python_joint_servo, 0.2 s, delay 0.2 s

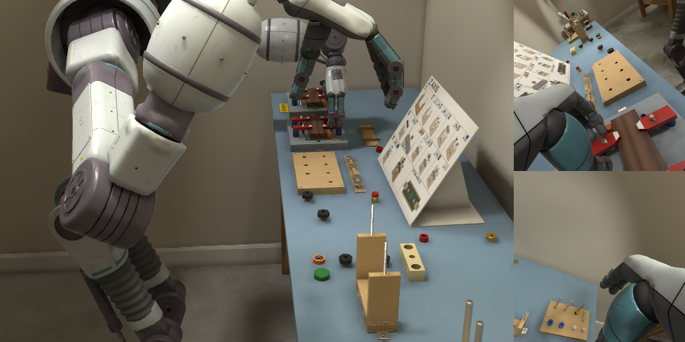R joints 33 70 34 117 69 -112 24, 470 -601 1352, 1 1 -100, 96 -26 1, 119, tips 21 -14 152, 30 130 154, 6 130 155. L joints 41 63 -28 80 104 -82 -85, 591 520 877, -1 -1 -100, -9 100 0, 33, tips 22 -31 153, 33 -85 154, 9 -85 154. Torso joints 529. Base. Camera 331 -1613 1696, 0 91 -42, 100 -2 -3
right.servo_j([0.569, 1.221, 0.601, 2.034, 1.208, -1.959, 0.426])
right.gripper.move(0.119)
right.move_thumb(0.021, -0.014, 0.152)
right.move_index(0.030, 0.130, 0.154)
right.move_middle(0.006, 0.130, 0.155)
left.servo_j([0.718, 1.102, -0.496, 1.397, 1.807, -1.431, -1.487])
left.gripper.move(0.033)
left.move_thumb(0.022, -0.031, 0.153)
left.move_index(0.033, -0.085, 0.154)
left.move_middle(0.009, -0.085, 0.154)
torso.move(0.529)
base.move(0.000, 0.000, 0.000)

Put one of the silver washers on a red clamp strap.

left.servo_j([0.737, 1.068, -0.510, 1.368, 1.781, -1.429, -1.492])
left.gripper.move(0.034)
